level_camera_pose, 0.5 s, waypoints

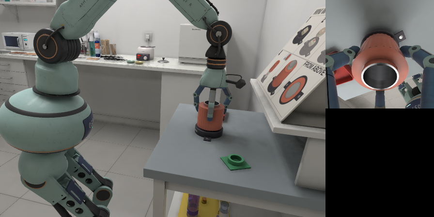R 172 280 714, 0 100 0, -96 0 -28, 76, tips 0 -46 146, 40 24 146, -39 23 146. Base. Camera 356, 1 36 93, 100 -3 0
R543570428500600500404500472076t500500500i500500500m500500500 B500500500

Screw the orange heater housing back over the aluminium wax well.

R543570428500600500400500494079t500497500i503501500m498501500
